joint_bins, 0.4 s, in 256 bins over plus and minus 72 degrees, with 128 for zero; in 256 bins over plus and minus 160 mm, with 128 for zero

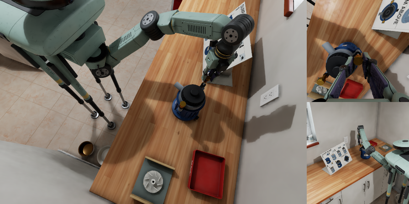R joints -47 124 82 56 64 113 -145, 774 126 242, 0 0 -100, 79 62 0, 25. Torso joints 618. Base. Camera 723 -331 798, -18 37 -91, 88 47 2

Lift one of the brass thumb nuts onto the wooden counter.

115 125 119 135 131 131 187 44 129 128 128 128
